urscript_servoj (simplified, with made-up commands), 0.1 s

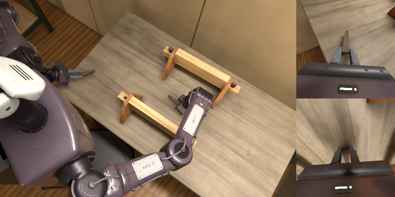R joints 66 13 -88 44 -65 1 16, 567 -69 812, -5 25 -97, -98 -20 -1, 23. L joints 14 81 -121 106 68 -4 -117, 208 374 812, 77 -17 -62, -20 -98 2, 23. Torso joints 808. Base. Camera 220 -295 2017, 18 28 -94, 84 -54 0
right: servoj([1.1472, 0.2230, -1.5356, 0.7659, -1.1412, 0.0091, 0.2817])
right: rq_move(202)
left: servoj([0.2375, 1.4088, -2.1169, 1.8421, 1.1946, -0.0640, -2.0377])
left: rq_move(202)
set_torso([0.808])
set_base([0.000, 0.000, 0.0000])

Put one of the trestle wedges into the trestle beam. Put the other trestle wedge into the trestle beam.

right: servoj([1.1970, 0.3344, -1.4911, 0.9834, -1.2079, -0.0516, 0.3428])
right: rq_move(255)
left: servoj([0.2735, 1.5835, -2.1026, 2.0254, 1.0584, 0.0323, -2.0371])
left: rq_move(254)
set_base([0.000, 0.000, 0.0001])
